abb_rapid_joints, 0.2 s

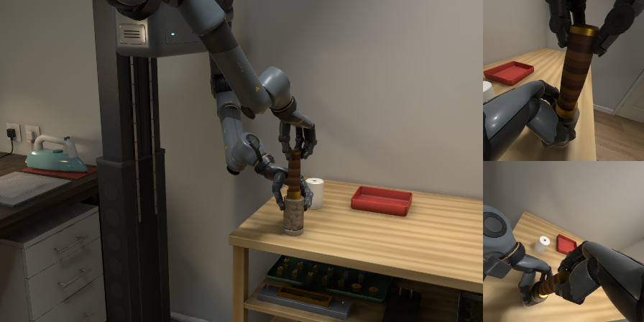R joints 86 47 -126 101 -5 0 88, 472 -6 227, 0 0 -100, 29 96 0, 21, tips 17 27 123, 25 64 124, 6 65 125, -14 58 121. L joints -1 12 -53 72 -61 -40 153, 475 -6 82, 45 -54 -72, -76 -65 1, 46, tips 17 -17 123, 26 -78 125, 6 -80 124, -15 -74 121. Torso joints 913. Base. Camera 1063 -1261 601, -50 82 -28, 86 52 0
T_ROB_R: MoveAbsJ [86.4,46.6,-126.2,101.4,-4.5,0.2,87.7], vmax, fine, tool0;
T_ROB_R: g_MoveTo 20.6;
T_ROB_R: Set_thumb [16.5,27.5,123.0];
T_ROB_R: Set_index [25.1,64.2,124.5];
T_ROB_R: Set_middle [5.6,65.0,124.7];
T_ROB_R: Set_ring [-13.5,57.6,120.6];
T_ROB_L: MoveAbsJ [-1.5,12.3,-53.1,72.1,-60.8,-40.3,152.5], vmax, fine, tool0;
T_ROB_L: g_MoveTo 46.1;
T_ROB_L: Set_thumb [16.9,-16.6,123.4];
T_ROB_L: Set_index [26.4,-77.8,124.7];
T_ROB_L: Set_middle [5.6,-80.5,124.4];
T_ROB_L: Set_ring [-15.0,-74.1,121.1];
Set_torso [913.0];
Set_base [0.0,0.0,0.0];

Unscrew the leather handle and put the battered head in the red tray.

T_ROB_R: MoveAbsJ [87.0,41.5,-126.0,88.6,-9.2,25.4,74.5], vmax, fine, tool0;
T_ROB_R: g_MoveTo 5.8;
T_ROB_R: Set_thumb [19.5,53.5,113.5];
T_ROB_R: Set_index [24.1,48.3,119.2];
T_ROB_R: Set_middle [5.6,54.3,120.7];
T_ROB_R: Set_ring [-13.6,57.5,120.6];
T_ROB_L: MoveAbsJ [-1.4,12.4,-53.0,71.9,-61.1,-40.0,153.0], vmax, fine, tool0;
T_ROB_L: g_MoveTo 31.3;
T_ROB_L: Set_thumb [22.1,-62.4,105.4];
T_ROB_L: Set_index [24.4,-50.5,117.3];
T_ROB_L: Set_middle [5.6,-64.5,120.4];
T_ROB_L: Set_ring [-15.0,-68.6,120.0];
Set_base [0.1,0.0,0.0];
